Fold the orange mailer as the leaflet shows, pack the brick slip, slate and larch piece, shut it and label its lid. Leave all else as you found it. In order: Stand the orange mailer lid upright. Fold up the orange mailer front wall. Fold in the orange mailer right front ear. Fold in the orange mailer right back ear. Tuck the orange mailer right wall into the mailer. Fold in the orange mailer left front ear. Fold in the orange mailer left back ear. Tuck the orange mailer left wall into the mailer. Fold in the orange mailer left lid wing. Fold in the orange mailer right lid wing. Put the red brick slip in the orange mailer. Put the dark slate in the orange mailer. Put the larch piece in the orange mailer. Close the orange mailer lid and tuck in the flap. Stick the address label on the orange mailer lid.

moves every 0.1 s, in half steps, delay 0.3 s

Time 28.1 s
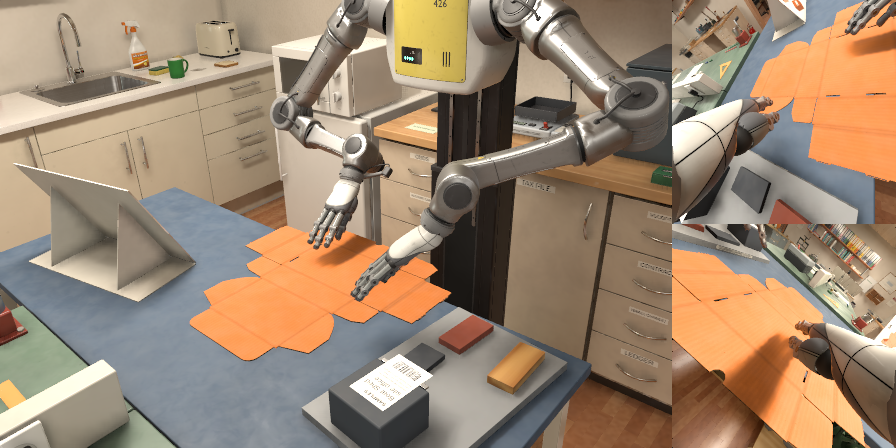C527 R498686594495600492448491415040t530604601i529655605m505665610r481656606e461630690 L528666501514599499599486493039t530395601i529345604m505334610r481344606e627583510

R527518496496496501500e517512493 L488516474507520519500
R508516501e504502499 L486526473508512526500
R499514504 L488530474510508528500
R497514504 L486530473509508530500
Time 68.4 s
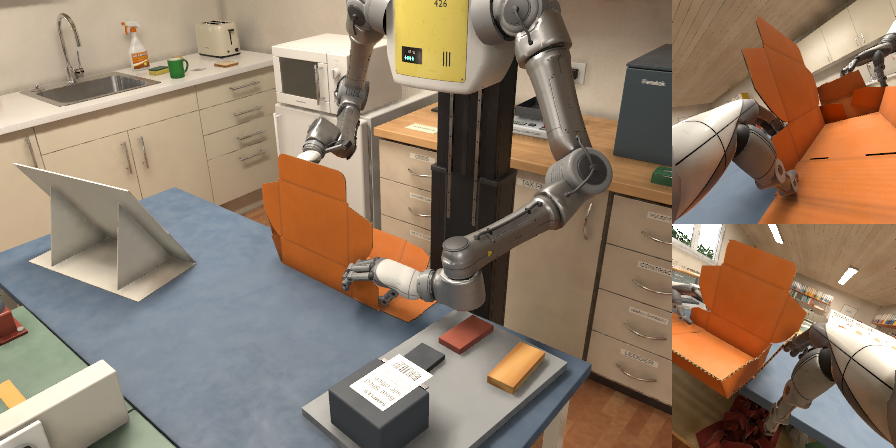C527 R472664613491586451444455431104t509490633i524613635m507613635r489613631e517632737 L505680526443570544574566490057t513484632i525410635m507410635r489409631e617626538

R543494473502526511500e621508430
R543496475502526511500e595500440 Li500501501
R534502477500522514500e566496458
R528506480495516519500i501499500e536498476
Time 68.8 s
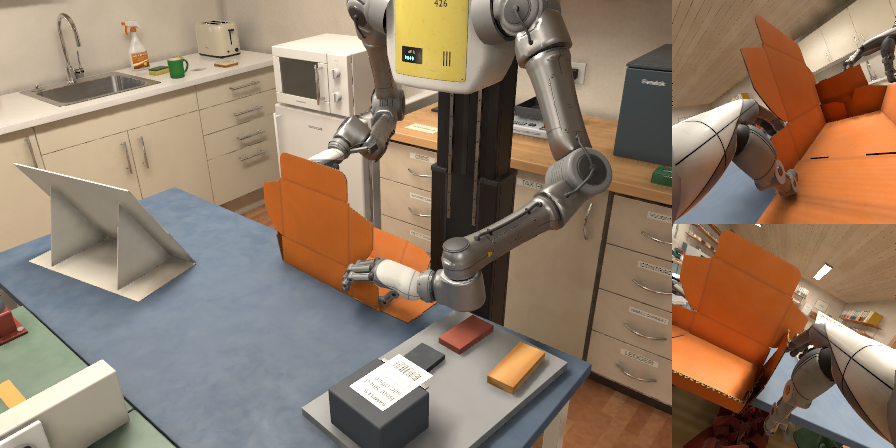C527 R480662607475586456433452443104t509490633i525612635m507613635r489613631e545637722 L505681526443570544574567490058t513483631i526409635m507410635r489409631e617626538

R525510482494514521500i501498500e504504490 Le494500499
R521512481494510521500i501497501e470514495
R499508467498502512500i501496501e441526486
R477506452504492503500i500494502e419534473
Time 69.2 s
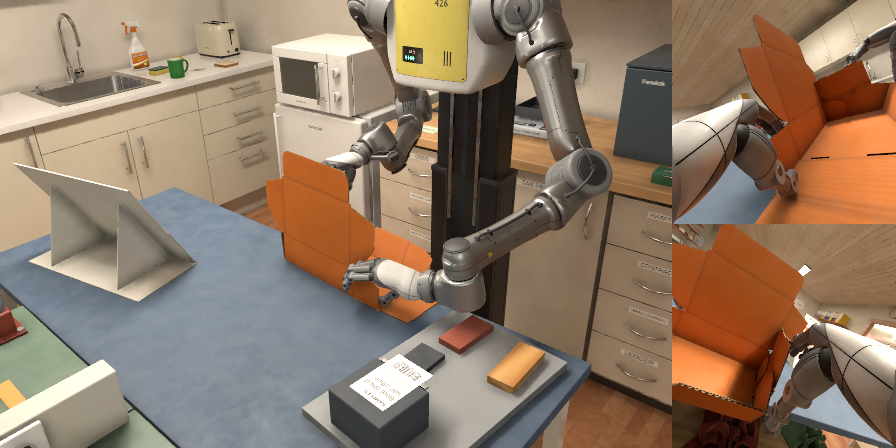C527 R487662603458582461431443454104t509490633i525612635m507613635r489613631e554636716 L505681526443570544574567490057t513483631i525410636m507410635r489409631e617626538

R467506444507488497500e405536464
R466506446507488495500i501496502e405530464 Li500501499
R479504464507490497500e437518476
Ri502498500e473506490
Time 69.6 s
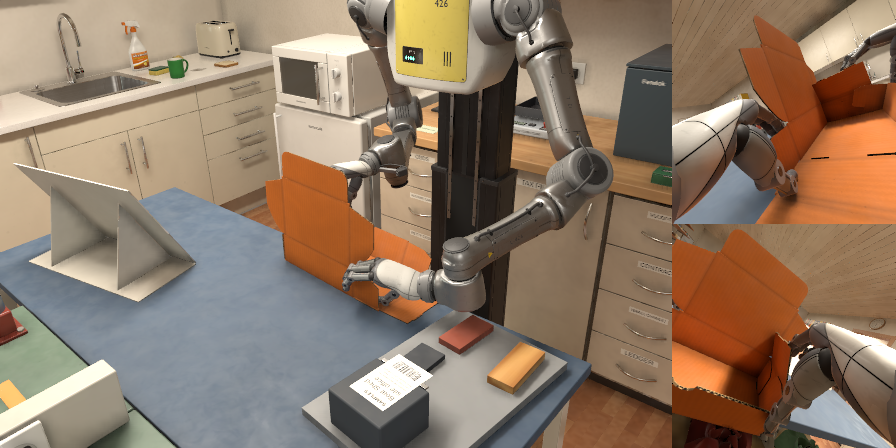C527 R485664595452578461435438455104t509489632i524607636m507613635r489613631e539642711 L505681526443570544574567489058t513484631i525410636m507410635r489409631e617626537

R500500498i502500500
Rt500503501i502501499 Li501502500
R500500498502498498500
R499502492507492493500i502501500e475504492
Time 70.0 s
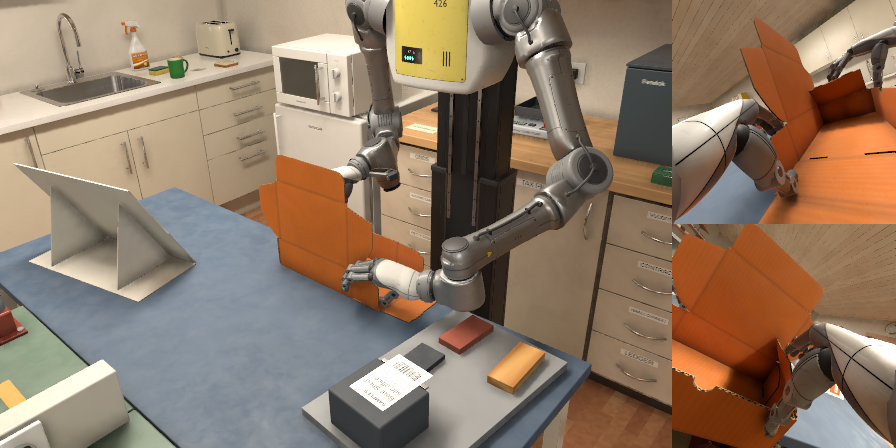C527 R482665589455580461437441450104t509488632i524604637m507613635r489613631e531645708 L505681526444570543574566490058t513484631i524409635m507410635r489409631e618625537

R499504484514486488500t500501500e446508485
R498506477519482485500t500500499i501499500e429510478 Li502502500
R502508476521482483500t500499499i501498500e436508471
R508520475520488477500t500499499e445508465
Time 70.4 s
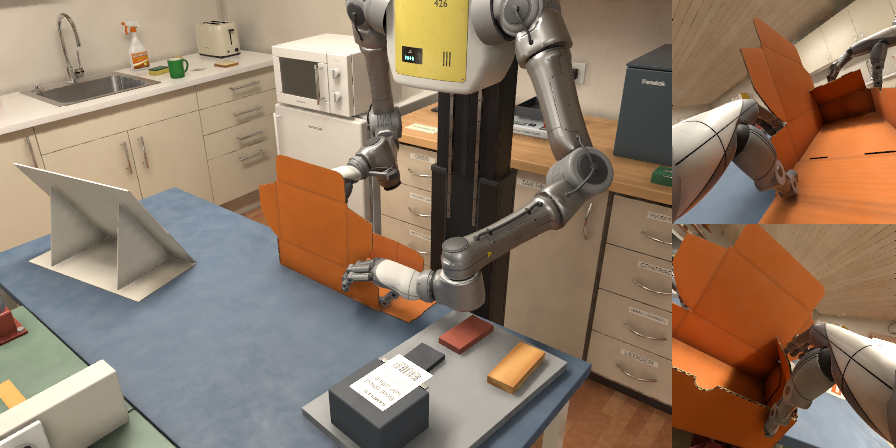C527 R482665588459583462436444447104t509488632i525607636m507613635r489613631e525646707 L505681526443570543574566490058t513484631i524410635m507410635r489409631e617625537

R514534474520492475500e460508457
R521542473519496481500i501499501e467508452 Li502503501
R525546474520500489500i500498501e469506452
R519548485523502498500t500502501i500496501e465504454
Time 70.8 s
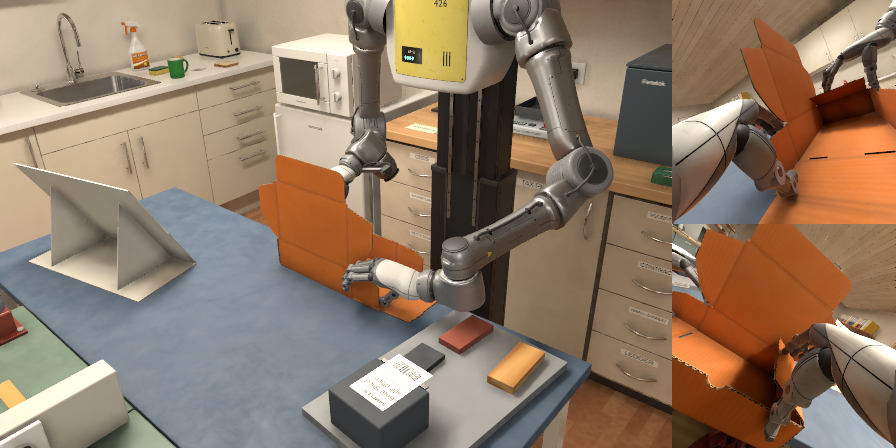C527 R482668584472591469436458435104t508485630i525605636m507613635r489613631e516647702 L505681526444570543574566490058t513484631i524410635m507410635r489409631e618625537

R506548499528504501500i499503499e464500460
R492546515530504501500i500508498e473500469 Li502503500
R484538524527502498500r500496501e483500481
R488526524519498495500i500505499r499495502
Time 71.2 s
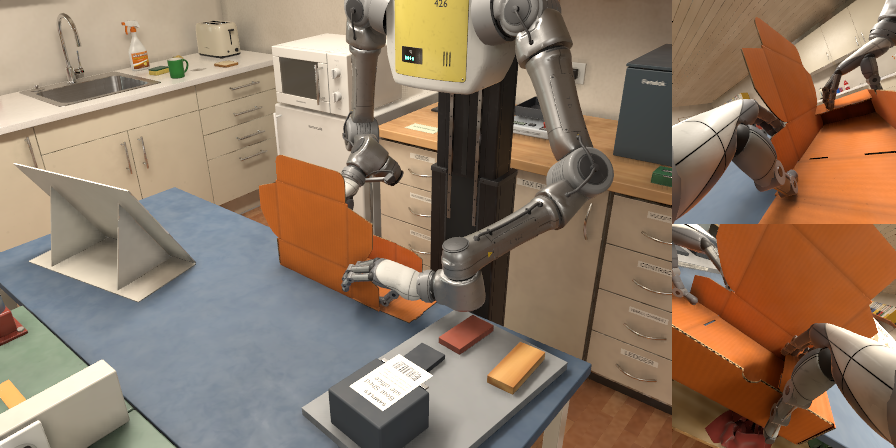C527 R487678580479597485433475430104t508485630i525603637m507613635r489615630e508648691 L505681526443570544574566490058t513484631i524409636m507410635r489409631e618625537

R495508519511492492500r499494502
R499498518508490491500r498494502e496498512 Li502504499
R499494518505488493500t500501501r498494502e502498514
R497496520503482492500t500503503
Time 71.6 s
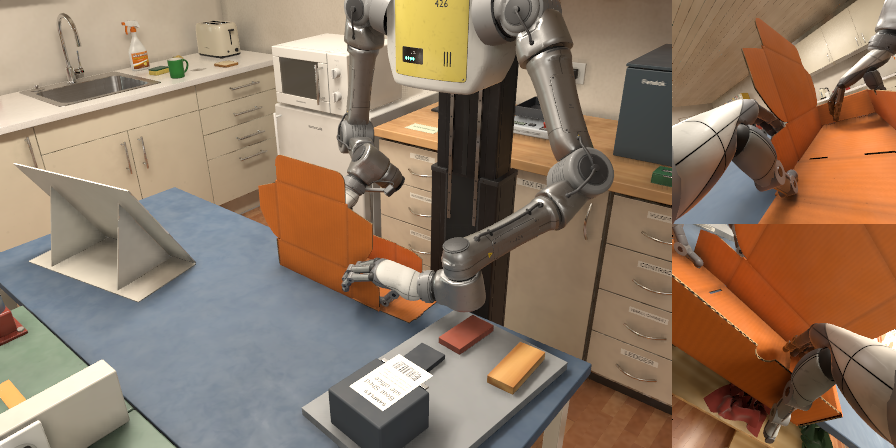C527 R485684584479598500433486427104t508485630i525612635m507613635r490616630e505648690 L505681526443570544574566490058t513484631i525410636m507410635r489409631e618626537

R493498519503474494500t500503502
R489498520503470496500
R489498520503470496500r498497501
R489498520503468494500
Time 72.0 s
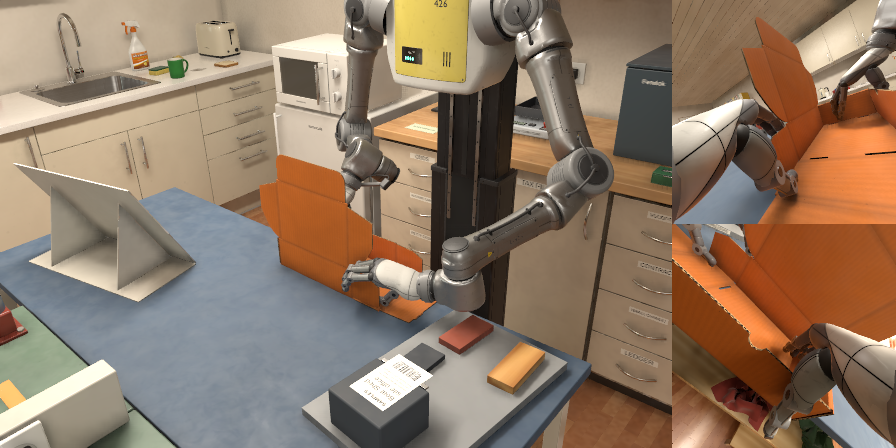C527 R485683587484599501441491419104t508488632i525611635m507613635r489613632e501647695 L505681526443570544574566490058t513484631i525410635m507410635r489409631e618625537

R489498518503468494500t500502501i500499500m500498500r499497500
R486498514501470496500t501505501i500497500m500495500r500495500
R485498508501472496500r500496500
R483496505501474494500r500496500
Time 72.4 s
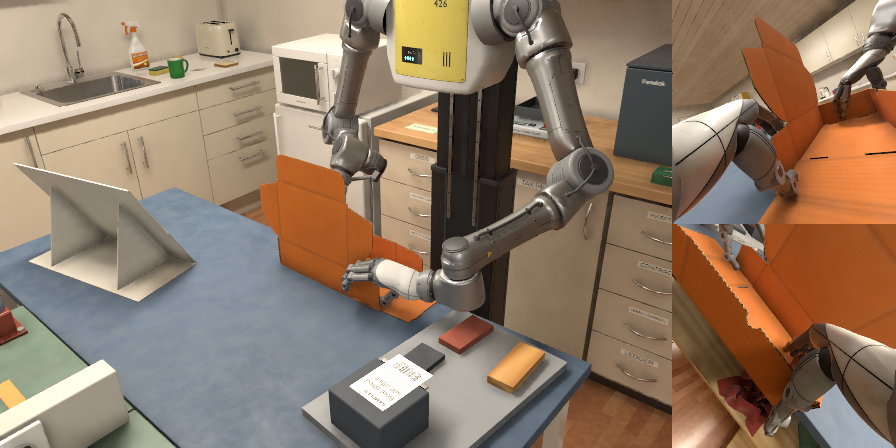C527 R483683591485599500459494409104t509490633i525611635m507613635r489612632e493644700 L504681526443570544574566490058t513484631i525410635m507410635r489409631e618625537

R483496505501474494500t500501500
R483498505501472494500t499497500m500499500 Li502504501
R481498503501472494500i500509498m500498500r499499500e429460503
R482498501503474494500m500495500e430458497
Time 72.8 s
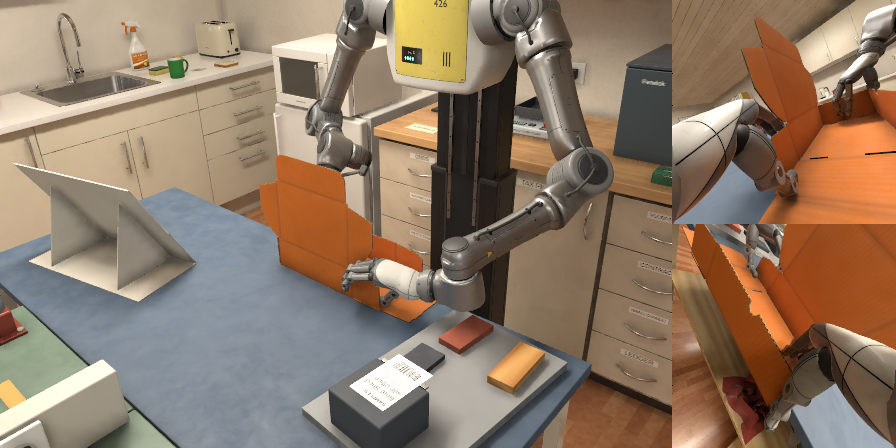C527 R480682592488599498480496402096t509494634i524603637m507608635r489610631e477637705 L504681526443570544574566490058t513484631i525410635m507410635r489409631e618625537

R484496499503474496500
R484496499503472496500t500499500m500495500
R484496499503472494500t500502500m500501500r499499501
R484496497505474495500t500510502i500498501m500499500r499497501
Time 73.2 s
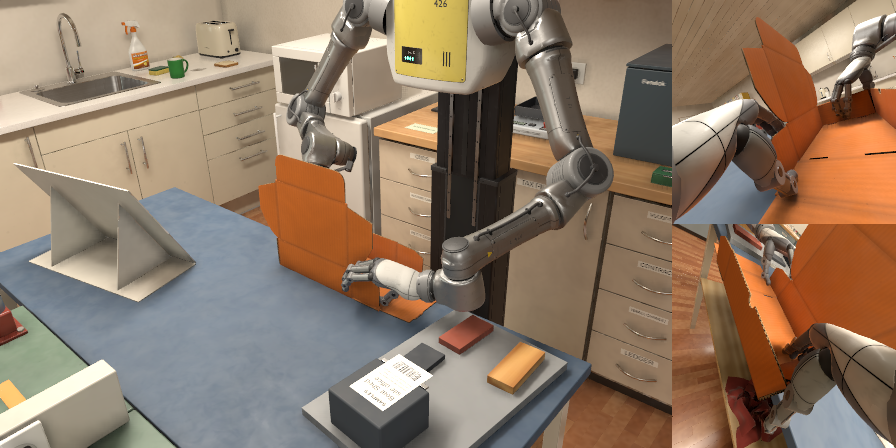C527 R477682593491600497500497400100t509491633i524609636m507605635r490610631e464629705 L504681526443570544574566490058t513484631i525410636m507410635r489409631e618625537

R486496498505474497500t500510502r499498501
R487496496503472496500t500508502 Li501504499
R487498496503472494500t499503500
R487498494503472494500t499501500i500499500m500499500
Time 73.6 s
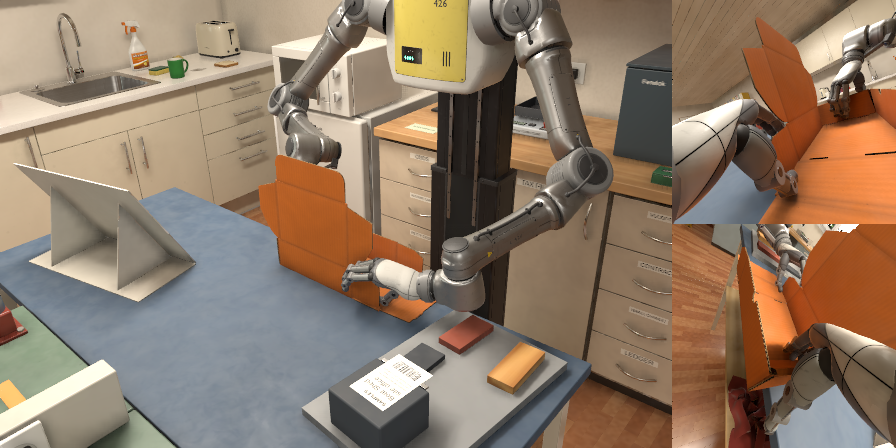C527 R474681592493600498520500402095t509495634i524609636m507603635r489609631e452620702 L504681526443570544574566490058t513484631i525410636m507410635r489409631e618625537

R485496493501474496500t499501500m500498500
R487496494501474496500t499501500 Li502503500
R487496494503472496500t499501499
R485496492503468496500t499501499
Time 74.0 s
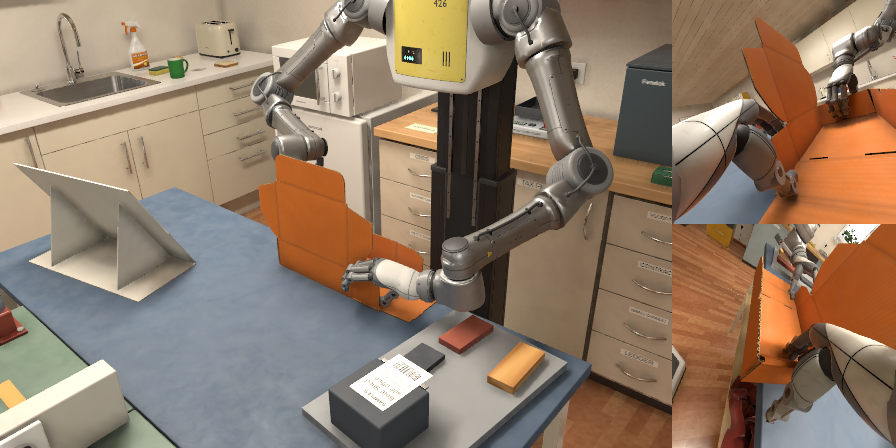C527 R471681591496600499539500408088t510501636i524607636m507602635r489608632e442610696 L504681526443570543574566490058t513484631i525410635m507410635r489409631e618625537

R482496487503466496500t499501499i500499500m499498500
R481496483503466496500t499501500i500498500m499497500
R483496483501468496500t499502500m499496500
R490494488500478498500t499502500i500498500
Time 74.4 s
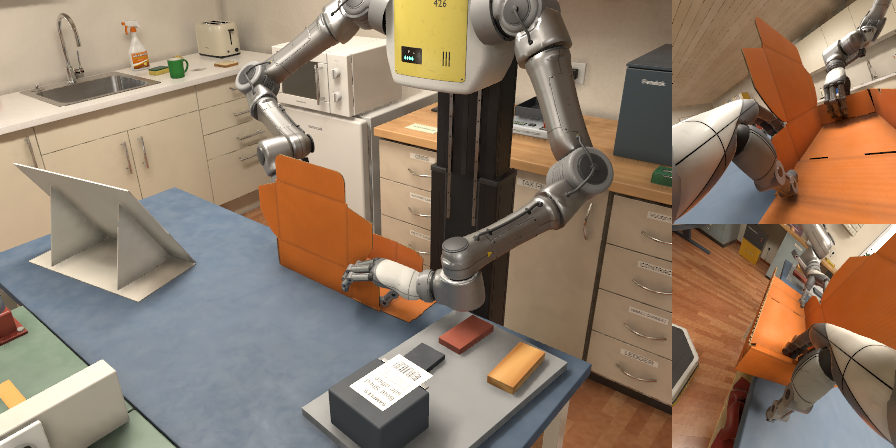C527 R468681589498600499558500419086t511502635i524607636m507602635r488608632e433599687 L504681526443570543574566490058t513484631i525410635m507410635r489409631e618625537

R499496492t499502500
R503498494t499501500m500497500
R503498494t499501500i500499500m500497500
R501498494t499501500m500497500
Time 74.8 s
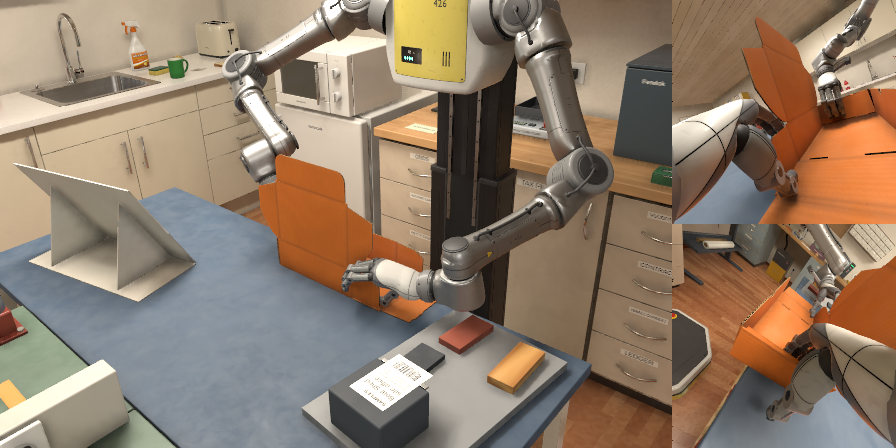C527 R465680586500600499572500430083t511504635i524605636m506600635r488608632e429593680 L504681526443570544574566490058t513484631i525410635m507410635r489409631e618625537

R501500494t499501500
R501500494t499501500
R503500494t499501500m500498500
R503498494t499501500i501499500
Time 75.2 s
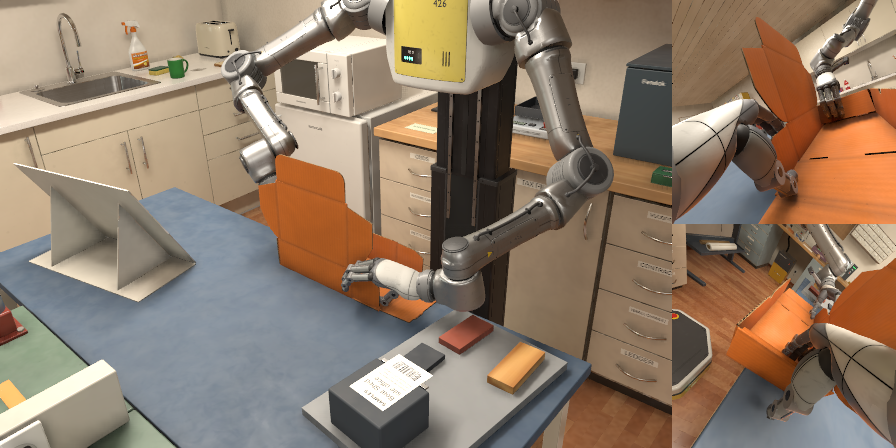C527 R465680585500600500572500431080t511505635i524603636m507598635r488608632e429593678 L504681526443570543574566490058t513484631i525410635m507410635r489409631e618625537

R501498494t499501499
R501500492t499501499
R501500492t499501500m500498500 Li502503501
R499502496504500503500t499503500i500498500m500497500
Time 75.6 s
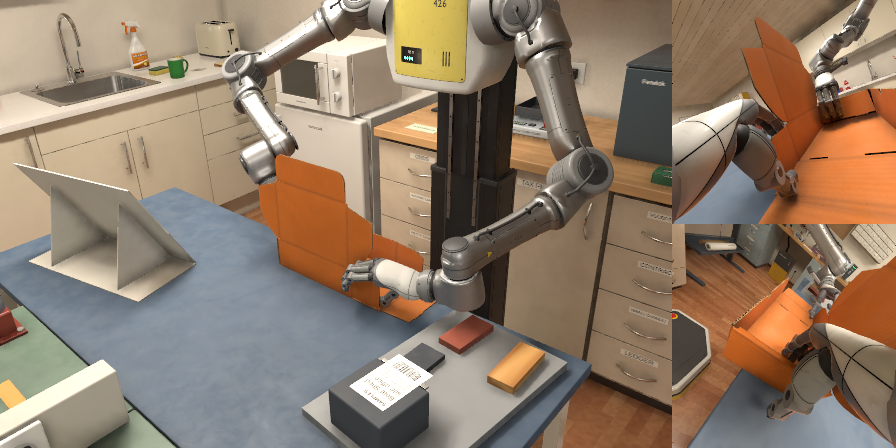C527 R465680583500600500572500431078t511505635i525602636m507597635r488608632e429593676 L504681526443570543574566490058t513484631i525410635m507410635r489409631e618625537

R496504497507498507500t499503500m500496500
R496506499509498510500t499502500
R496504499507498509500t499502499i500498499
R498502500t499502499m499498500
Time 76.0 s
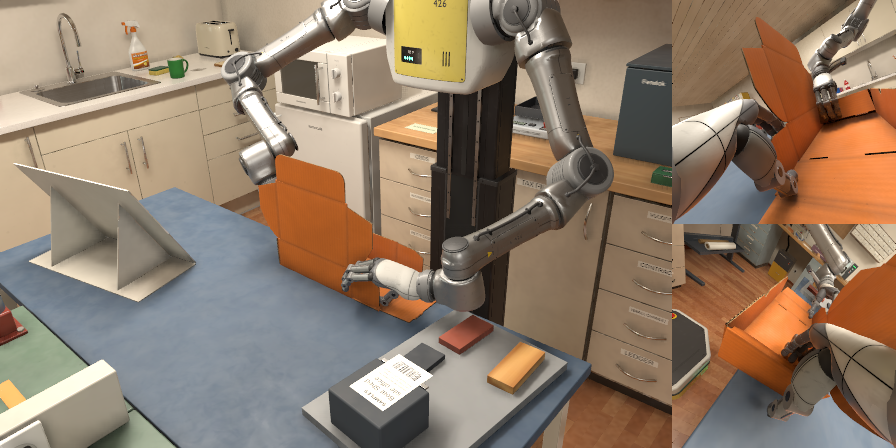C527 R465681582499600501572502431075t511507635i525601636m507596635r488608632e430593674 L504681526443570544574566490058t513484631i525410636m507410635r489409631e618625537

R498502500502500502500t499502500i500498500m499497500
Rt500504500i500496500m500494500 Li501504499
Rt500504500m500494500
Rt500503500
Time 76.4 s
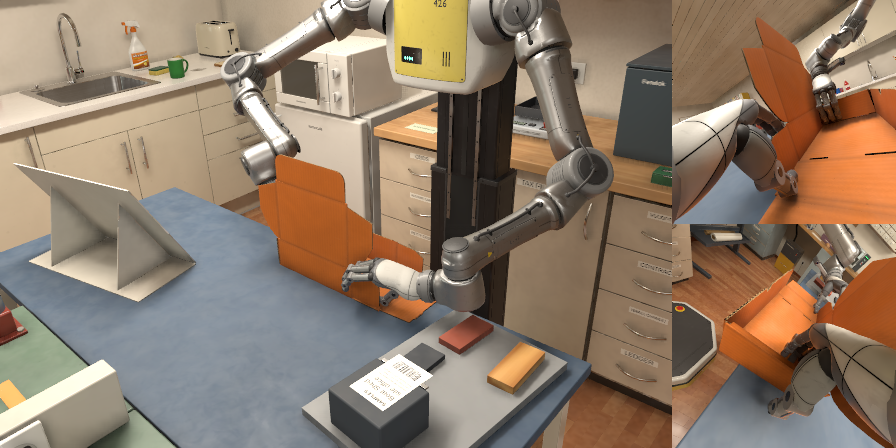C527 R464681582494600505573508432070t512510634i525598636m507594635r488608632e430593672 L504681526443570544574566490058t513484631i525410636m507410635r489409631e618625538

Rt500503500i500497500m500494500
Rt500503500i500497500m500494500 Li502503500
Rt500503500i500497500m500494500
Rt500503499i500497500m500494499
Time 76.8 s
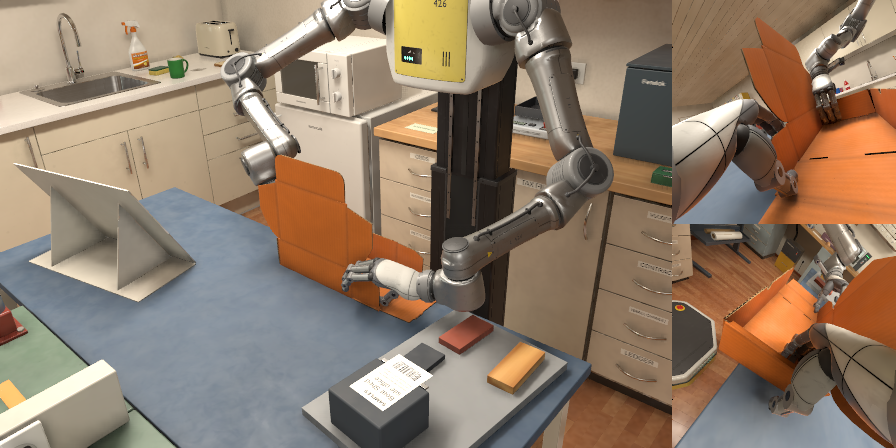C527 R464682582494600505573508432063t512514634i525594636m507591635r488608632e430593672 L504681526443570544574566490058t513484631i525410635m507410635r489409631e618625537

Rt500504499i500497500m500493499
Rt500504499i500497500
Rt500503500i500497500m499493500
Rt500503500i500497500m499493500
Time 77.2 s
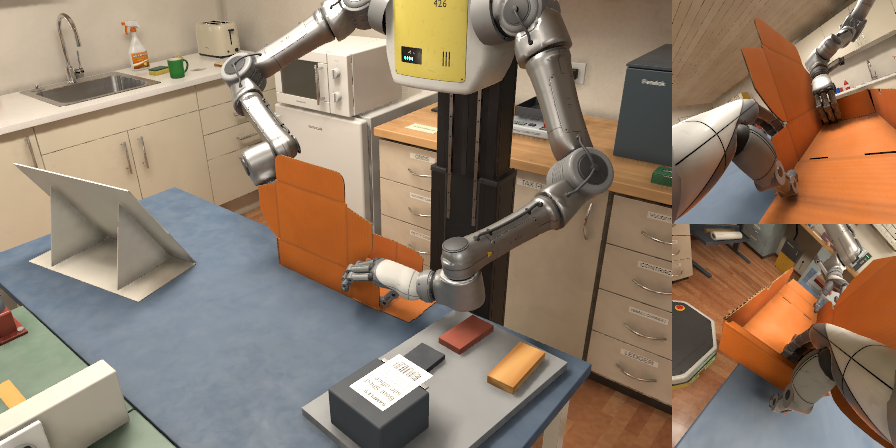C527 R464682582494600505573508432056t513517634i525590636m507588635r488608632e430594672 L504681526443570544574566490058t513484631i525410635m507410635r489409631e618625537

Rt500503500i500497500m500493500
Rt500503500i500497500m500493499
Rt500503500i500497500m500493499
Rt500503500i500497500m500493499
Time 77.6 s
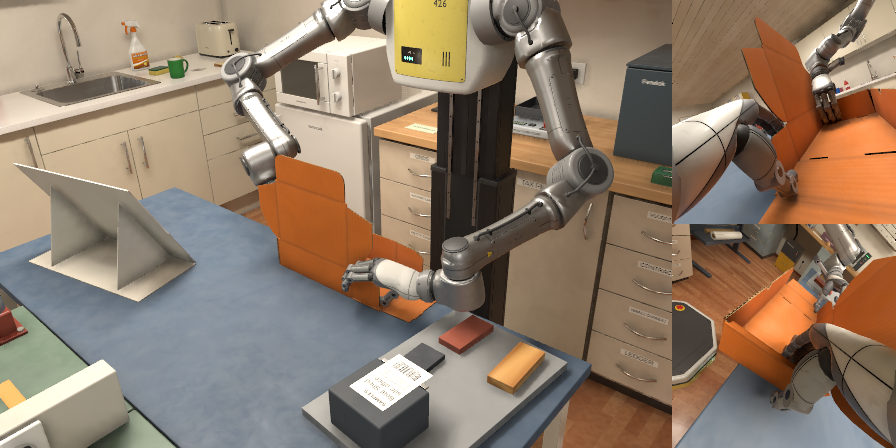C527 R464682582494600505573508432049t514521634i525587636m506584636r488608632e430594672 L504681526443570544574566490058t513484631i525410635m507410635r489409631e618625537

Rt500503499i500497499m500493498
Rt500503499i500497499m500493498
Rt500503500i500497500m500493499
Rt499502500
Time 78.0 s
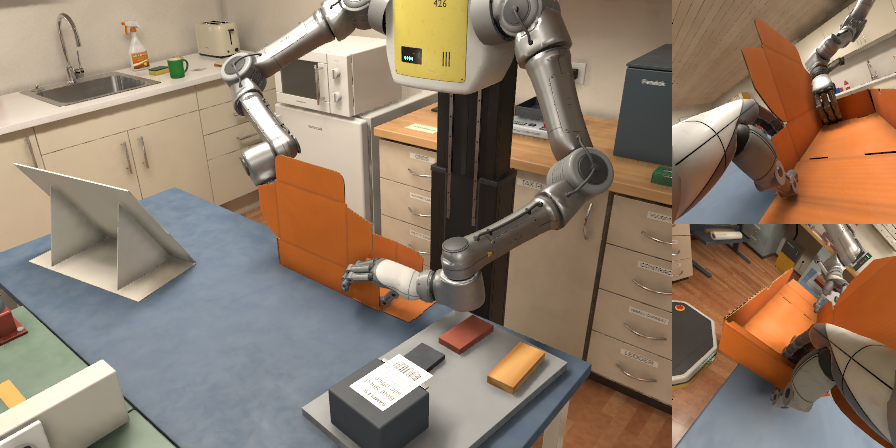C527 R464682582494600505573508432041t514525634i525583636m507581636r488608632e430594672 L504681526443570544574566490058t513484631i525410635m507410635r489409631e618625537

Rt499501500i500499500
Rt500502500i500498500m500494499
Rt500502500m500494499
Rt500502500i500498500
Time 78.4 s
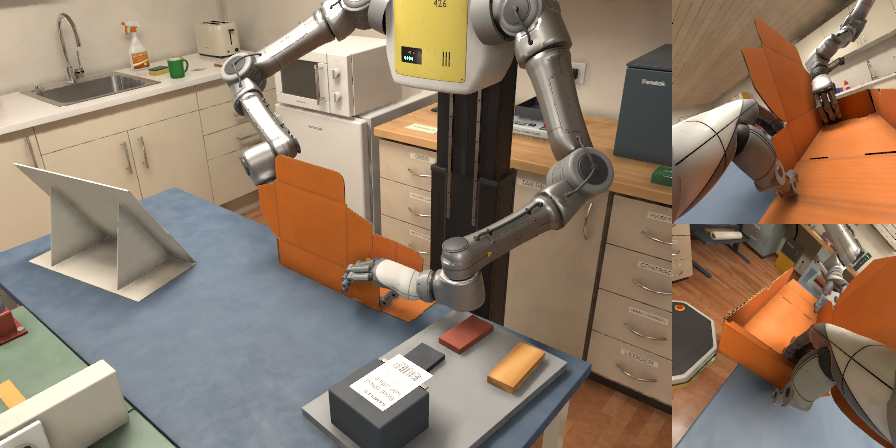C527 R464682582494600505573508432035t515528633i525580635m507578636r488608632e430594672 L504681526443570544574566490058t513484631i525410635m507410635r489409631e618625537

Rt500502500i500498500m500493499
hold
Ri500498499m499493498
Rt499501500
Rt499501500i500499500
Rt499501499i500499500
Rt499500499
Rt499500500
Rt499500500 Li502503501
Rt499500500
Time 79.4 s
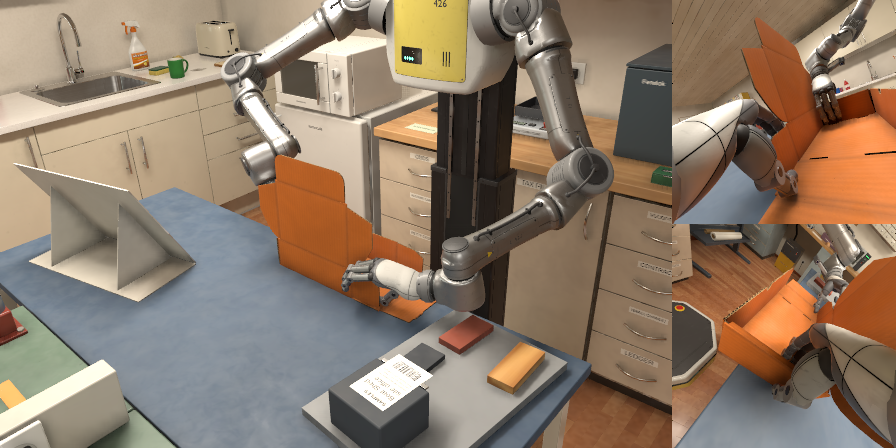C527 R464682582494600505573508432029t515531633i525577635m506576636r488608632e430594672 L504681526443570544574566490058t513484631i525410636m507410635r489409631e618625537

Rt499500500
Rt499500500
Rt499500500
Rt499500500 Li502504500
Rt499500500 Li502504499
Rt499500500
Rt499500500
Rt499500500
Rt499500500 Li502503500
Rt499501500
Rt499501500
Rt499500500
Rt499500500
Rt499500500
Rt499500500
Rt499500500
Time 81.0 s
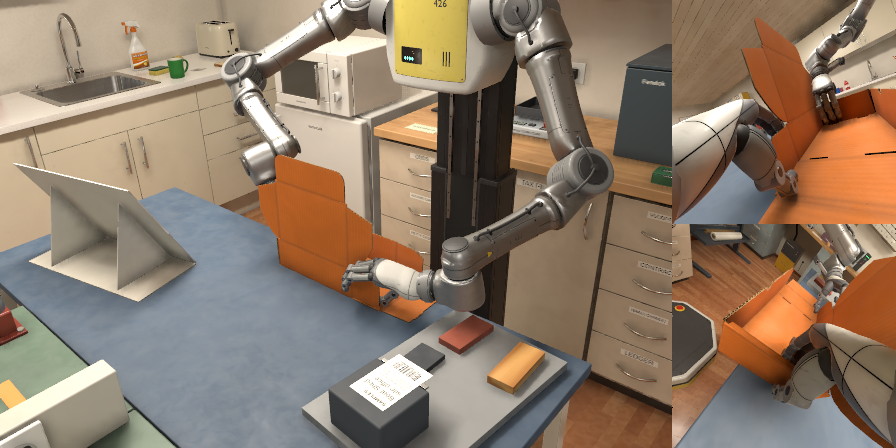C527 R464682582494600505573508432029t515531633i525577635m506576636r488608632e430594672 L504681526443570544574566490058t513484631i525410635m507410635r489409631e618625537

Rt499500500
Rt499500500
R499498504497500495500t499500500
R497498506490498486500t499500500
R495498507483500481500t499501500i500499500m500493499
R493496507479500478500t499502499i500498500m500493498
R493496507479500478500t500503499i500498500
R493496505481500479500t500504499i500497500m500492498
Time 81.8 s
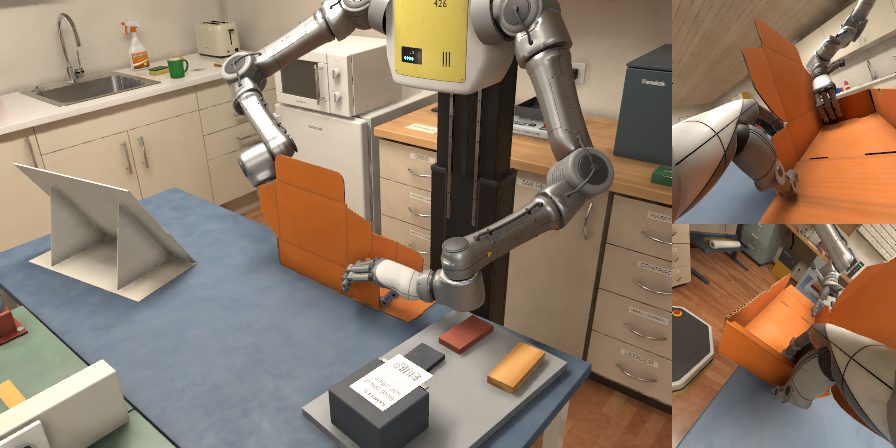C527 R464681582502600498574498432028t515531633i525576635m506575636r488608632e430594675 L504681526443570544574566490058t513484631i525410635m507410635r489409631e618625537

R493498505481500479500t500504499i500497499m500493498
R495498505480500476500t500505499i499496499m500492498
R495498505480502476500t500505499i499496499m500492497r500499500
R495496505479502478500t500506498i499495499
